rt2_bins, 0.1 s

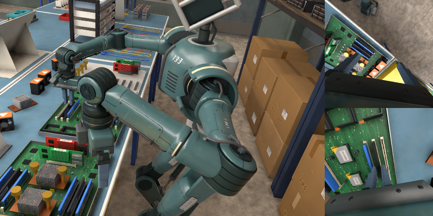R 520 -165 54, -1 0 -100, 98 -21 -1, 14. L 351 408 219, 0 0 -100, -26 97 0, 110. Base. Camera 312 913 679, -16 -85 -50, -99 12 12

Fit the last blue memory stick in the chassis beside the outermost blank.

0 122 115 136 128 127 128 209 128 128 128 128 128 128 0 128 128 128
